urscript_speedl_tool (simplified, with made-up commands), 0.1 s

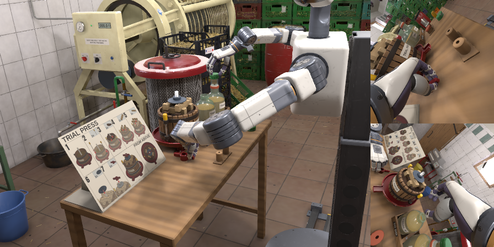R 118 443 1697, -32 94 11, -92 -28 -29, 32, tips 15 23 125, 24 70 125, 7 70 125, -10 40 66, -22 39 59. L -21 725 1390, -14 96 23, -39 16 -91, 7, tips 14 -34 124, 24 -56 125, 6 -58 125, -10 -40 59, -21 -40 54. Base. Camera 1530, -2 38 92, 100 7 0

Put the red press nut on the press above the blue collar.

right: speedl(in_tool([0.000, 0.000, 0.000, 0.00, 0.00, 0.00]), a=5)
right: rq_move(169)
right: set_thumb([0.000, 0.000, 0.000])
right: set_index([0.000, 0.000, 0.000])
right: set_middle([0.000, 0.000, 0.000])
right: set_ring([0.000, 0.000, 0.000])
right: set_little([0.000, 0.000, 0.000])
left: speedl(in_tool([0.005, 0.004, 0.002, 0.00, 0.00, 0.00]), a=5)
left: rq_move(255)
left: set_thumb([-0.010, 0.056, 0.015])
left: set_index([0.005, -0.030, 0.010])
left: set_middle([0.001, -0.030, 0.010])
left: set_ring([0.001, 0.001, 0.010])
left: set_little([0.000, 0.000, 0.000])
set_base([0.000, 0.000, 0.00])
